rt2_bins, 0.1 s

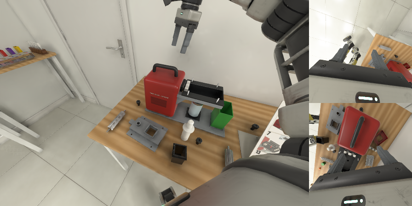R 536 -316 367, 2 16 -99, 99 -16 0, 94. L 380 301 358, 0 0 -100, 76 -65 0, 70. Base. Head -22 45. Camera 115 -31 511, 65 -27 -71, -38 -93 0

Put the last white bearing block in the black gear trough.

0 136 111 119 133 127 116 36 128 128 128 128 128 128 93 128 128 128 128 128
